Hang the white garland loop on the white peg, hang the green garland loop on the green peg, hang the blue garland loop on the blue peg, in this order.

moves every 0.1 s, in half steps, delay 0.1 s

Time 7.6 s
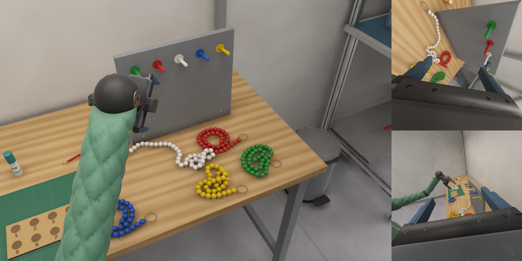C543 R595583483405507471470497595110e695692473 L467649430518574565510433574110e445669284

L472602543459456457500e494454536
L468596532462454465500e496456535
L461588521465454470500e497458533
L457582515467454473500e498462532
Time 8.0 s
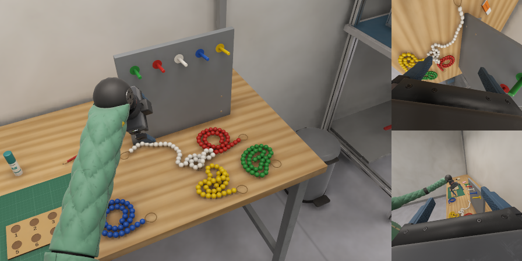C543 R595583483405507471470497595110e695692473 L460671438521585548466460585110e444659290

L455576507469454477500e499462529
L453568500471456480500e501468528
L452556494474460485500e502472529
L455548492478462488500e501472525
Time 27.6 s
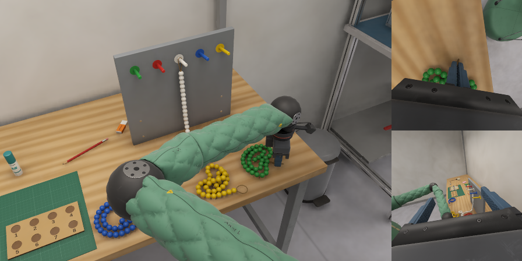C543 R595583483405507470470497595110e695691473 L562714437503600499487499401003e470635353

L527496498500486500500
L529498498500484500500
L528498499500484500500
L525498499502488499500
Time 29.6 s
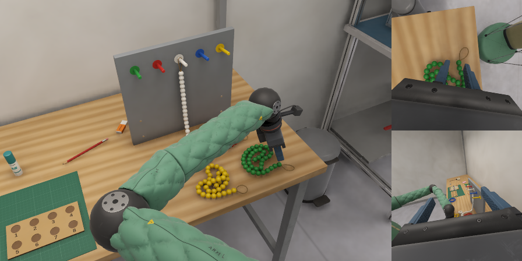C543 R595583483405507471470497595110e695692473 L561703437532595501503500400033e462645341

hold
L496504490500492500500
L496512486500486500500
L498520485500482500500
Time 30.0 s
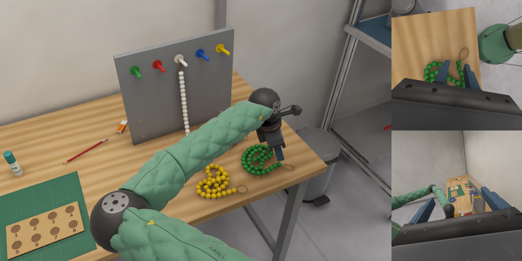C543 R595583483405507470470497595110e695691473 L560704436532595502507499400033e460645339

L499526487500482500500
L504528491500488500500
L507526496
L508524498
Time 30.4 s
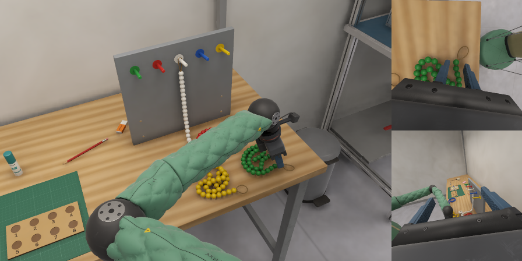C543 R595583483405507471470497595110e695691473 L561711434531595505517499401033e460649338

L508520498e509514511
Le504504507
L501500497
hold
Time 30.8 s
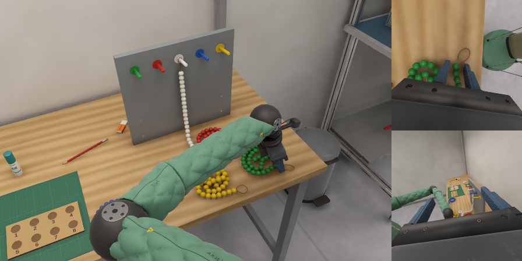C543 R595583483405507470470497595110e695692473 L562714434531595505517499401033e460649338

L501498497500500500467
hold
hold
L501498497
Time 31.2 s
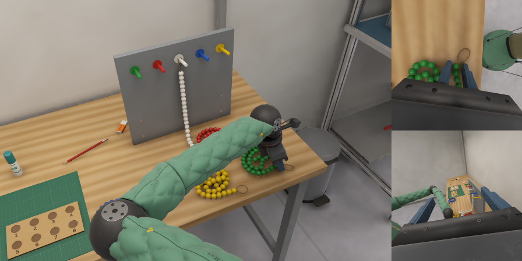C543 R595583483405507470470497595110e695691473 L562714434531595505517499401014e460649338

hold
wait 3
L501486497
L499472498
L497454499
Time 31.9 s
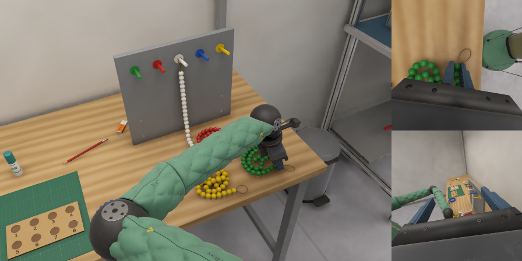C543 R595583483405507470470497595110e695691473 L562713434532595505517499401014e460648338

L496440498
L492428498500492500500
L484416501500482500500
L479404501500476500500
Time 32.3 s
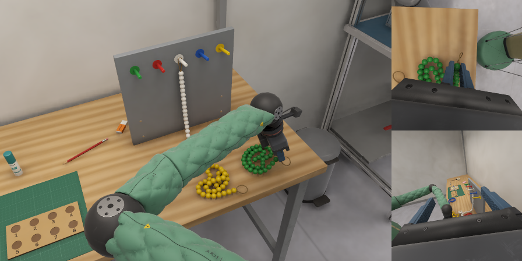C543 R595583483405507470470497595110e695691473 L560697435531595507524499403014e459640337

L474400500500474500500
L472394501500474500500e490442483
L472394501500474500500e492440484
L471394502500472500500e495442484
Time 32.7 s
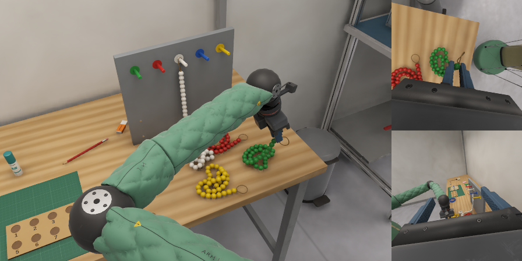C543 R595583483405507471470497595110e695691472 L555678435529595512540499408014e456626332

L466398502500472500500e497448483
L463396504500472500500e496446482
L459400502500472500500e498450482
L454400502502470499500e498450478
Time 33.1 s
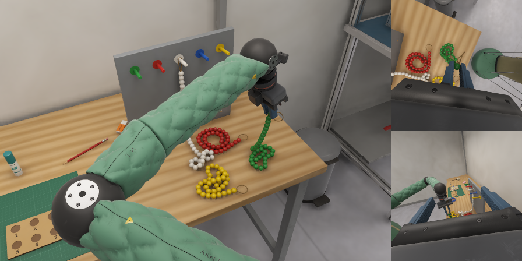C543 R595583483405507470470497595110e695691473 L547656437526595518559499419014e455613327

L450404503502470499500
L444402504502468499500
L441410503504468500500
L438414503504468500500
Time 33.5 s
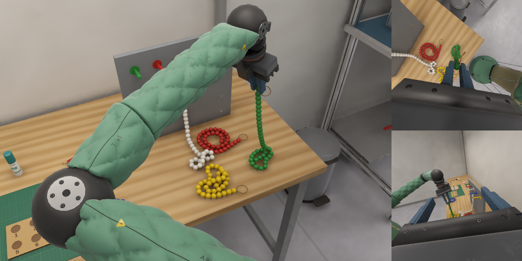C543 R595583483405507470470497595110e695692473 L534633438521594526578500437014e454602319

L434414503502468499500
L428420505502466499500
L425432504502464499500e501466476
L419452503500464500500e501474478
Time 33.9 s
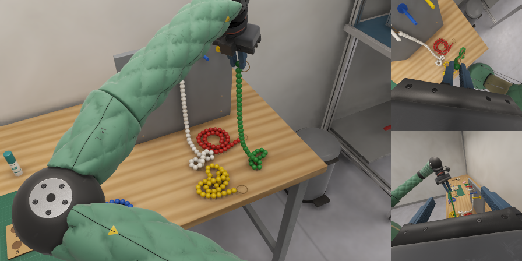C543 R595583483405507471470497595110e695692473 L520618439516594531590500456014e454594312

L417470502497466499500e501484486
L416492500491468501500
L417512499484470501500
L417532499481470500500
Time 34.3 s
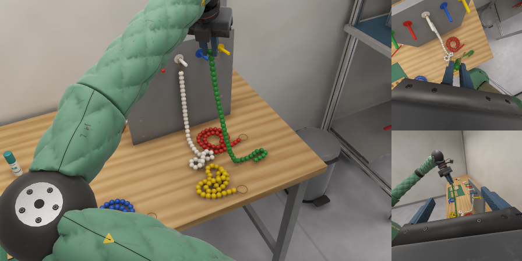C543 R595583482405507471470497595110e695692473 L500615440508596528598497483014e454590309

L417544499480470503500
L415550496480472503500
L417552495482472502500
L421550497484472501500
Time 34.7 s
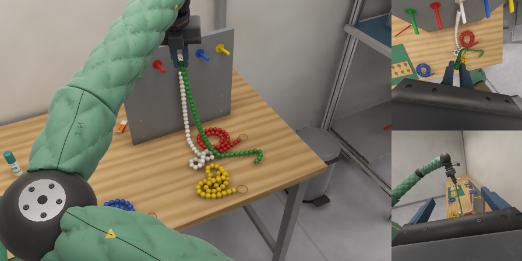C543 R595583483405507470470497595110e695692473 L484624440503599516600496502014e453593310

L422548499484472501500
L432542497485476502500
L444536497488480503500
L460526496491486501500
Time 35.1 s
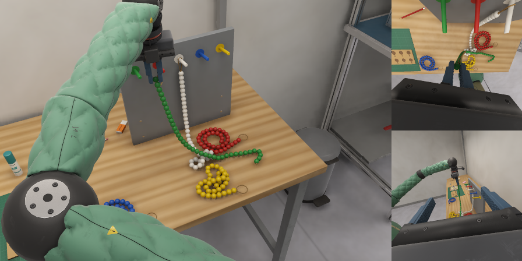C543 R595583483405507471470497595110e695692473 L467636440500600504597499524014e453596312

L472516496494492501500
L486506497498496501500
hold
L500496496500500500500
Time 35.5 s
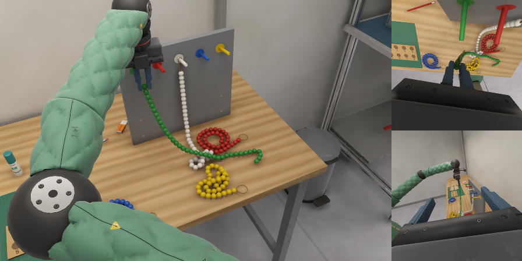C543 R595583483405507470470497595110e695692473 L463638440500600501596500528014e453597313

hold
hold
hold
hold
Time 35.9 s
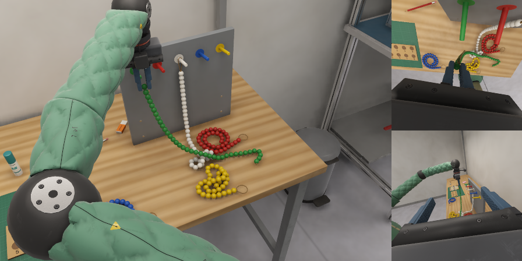C543 R595583483405507470470497595110e695692473 L463638440500600501596500528014e453597313

hold
hold
hold
hold
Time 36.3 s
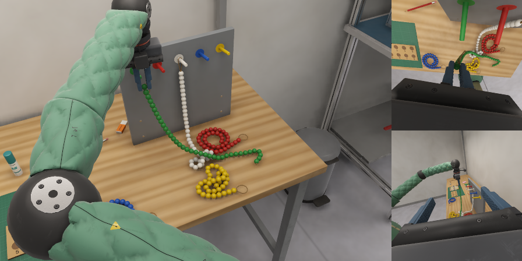C543 R595583483405507470470497595110e695692473 L463638440500600501596500528014e453597313

hold
hold
hold
hold
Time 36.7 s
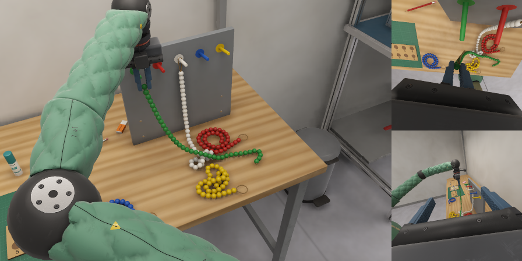C543 R595583483405507470470497595110e695692473 L463638440500600501596500528014e453597313

hold
hold
hold
hold
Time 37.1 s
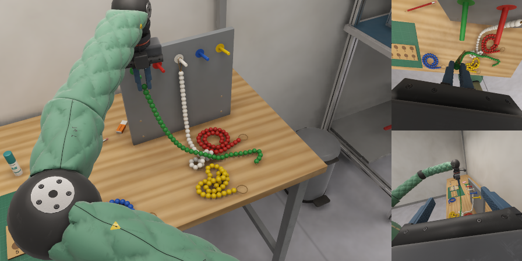C543 R595583483405507470470497595110e695692473 L463638440500600501596500528014e453597313

hold
hold
hold
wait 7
L499494498500508500500
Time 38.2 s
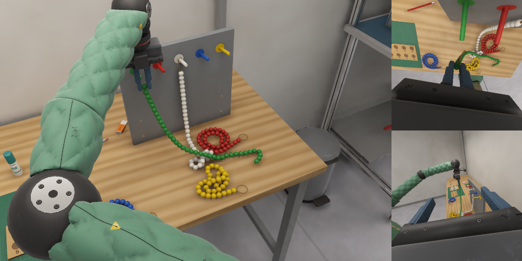C543 R595583483405507470470497595110e695692473 L463638440500600501596500527014e453597313

L496492500500518500500e506502522
L492490502500528500500
L490488504500532500500
L489490505500536500500
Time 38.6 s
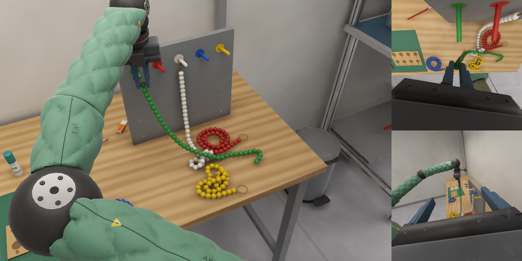C543 R595583483405507471470497595110e695692472 L461637441500600500600500509014e454597315

L490490504500536500500
L491488505500536500500
L491488505500534500500
L490488504500534500500
